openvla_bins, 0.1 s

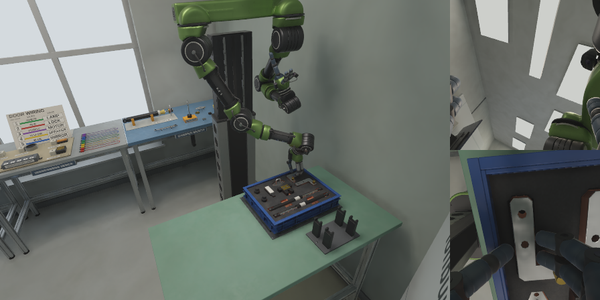R 393 127 1374, 7 87 49, 42 42 -80, 22, tips 0 -20 144, 12 19 146, -12 19 146. L 247 -389 1094, -29 -47 -84, -41 -73 55, 126, tips 0 75 145, 12 -74 147, -12 -74 147. Base. Camera 930, -7 -86 -51

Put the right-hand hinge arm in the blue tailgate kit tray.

125 124 125 124 134 118 104 128 121 128 128 135 128 128 135 128 128 128 128 128 128 128 255 128 128 128 128 128 128 128 128 128 128 128 128
